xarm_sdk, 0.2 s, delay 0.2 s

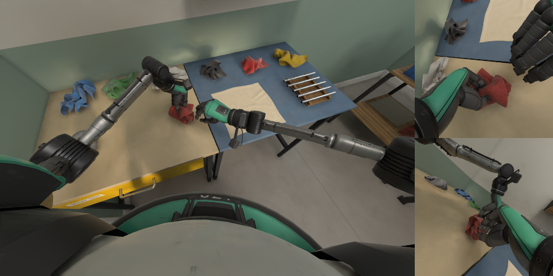R 441 68 858, 24 57 -78, 31 72 62, 5, tips 15 37 125, 21 57 126, 3 57 125, -13 58 122, -28 59 109. L 497 168 836, -31 11 -95, -88 35 32, 8, tips 15 -36 124, 21 -59 125, 4 -59 125, -12 -53 122, -28 -55 110. Base. Head 5 57. Camera 104 6 1321, 47 5 -88, 9 -100 -1
right.set_servo_cartesian([441.3, 68.3, 858.5, 141.6, -0.4, 156.8])
right.set_gripper_position(45)
right.move_thumb(15.2, 37.0, 124.8)
right.move_index(21.3, 57.1, 125.8)
right.move_middle(3.5, 57.1, 125.2)
right.move_ring(-12.5, 57.9, 122.1)
right.move_little(-27.6, 59.1, 109.2)
left.set_servo_cartesian([497.3, 167.8, 835.9, 161.1, -0.7, -111.5])
left.set_gripper_position(72)
left.move_thumb(15.4, -35.8, 124.1)
left.move_index(21.2, -59.4, 125.4)
left.move_middle(4.3, -58.6, 125.3)
left.move_ring(-12.4, -52.8, 121.9)
left.move_little(-27.8, -54.6, 109.6)
base.move(0.0, 0.0, 0.0)
head.move(5.1, 56.9)

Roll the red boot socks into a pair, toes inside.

right.set_servo_cartesian([457.9, 58.3, 860.1, 141.8, -0.8, 158.6])
right.set_gripper_position(46)
right.move_thumb(15.2, 37.1, 124.8)
right.move_index(21.3, 57.2, 125.8)
right.move_middle(3.7, 57.8, 125.9)
right.move_ring(-12.5, 57.8, 121.4)
left.set_servo_cartesian([516.5, 162.2, 827.8, 146.8, -0.7, -109.8])
left.set_gripper_position(4)
left.move_thumb(17.3, -52.6, 118.1)
left.move_index(20.7, -49.7, 121.7)
left.move_middle(4.7, -53.2, 123.0)
left.move_ring(-12.4, -53.3, 121.8)
head.move(5.0, 56.9)
